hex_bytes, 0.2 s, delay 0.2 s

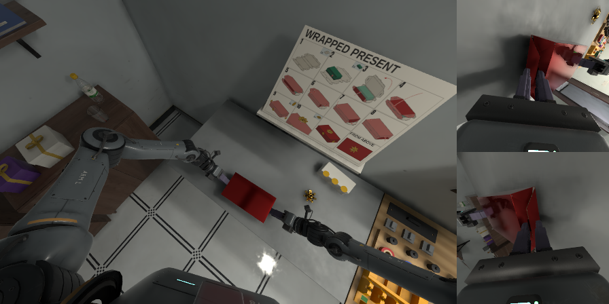R 221 831 18, -59 71 39, 59 70 -39, 15. L -15 830 175, 59 71 -39, 59 -70 -39, 15. Base. Camera 891, 0 92 38, 100 0 0

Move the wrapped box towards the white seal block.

8C28B875980479A799D4681D8B28B58048667A0D46800800800
